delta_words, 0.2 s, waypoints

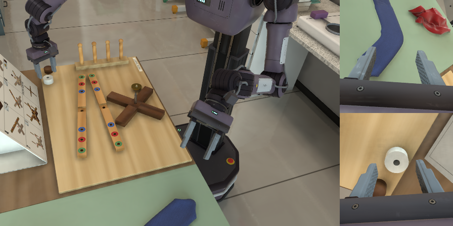R -438 796 1104, 1 100 0, -63 1 -78, 57. L 124 632 576, -38 57 -73, -92 -34 20, 60. Base. Camera 1674, 6 66 75, 100 -9 0

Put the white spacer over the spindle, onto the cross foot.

R down 17 near 1 L right 0 B500500500
